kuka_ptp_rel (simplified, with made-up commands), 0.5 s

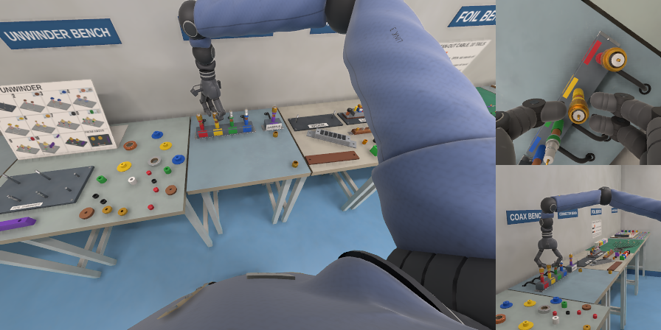R joints 108 15 -106 85 -80 19 131, 835 13 107, 0 0 -100, 88 47 0, 27, tips 0 -26 158, 15 24 160, -15 24 160. Torso joints 551. Base. Camera 133 -17 562, 63 -12 -77, -18 -98 0

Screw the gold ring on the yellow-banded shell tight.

PTP_REL {A1 3.97, A2 -1.28, A3 -6.73, A4 0.89, A5 5.97, A6 4.33, A7 -51.50}
